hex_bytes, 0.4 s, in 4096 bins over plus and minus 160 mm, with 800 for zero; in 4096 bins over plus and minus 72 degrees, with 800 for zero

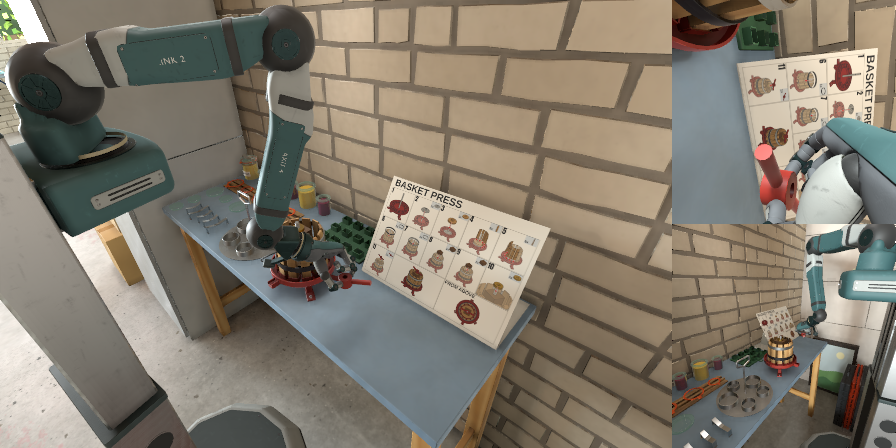R -9 569 611, 51 76 -40, 62 0 79, 15, tips 17 26 107, 17 67 108, 6 44 63. Base. Camera 1535, -4 55 84, 100 7 0

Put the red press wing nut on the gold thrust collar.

A4D9D13606FF7FD6CDFFF800800800800800800800800800800800800
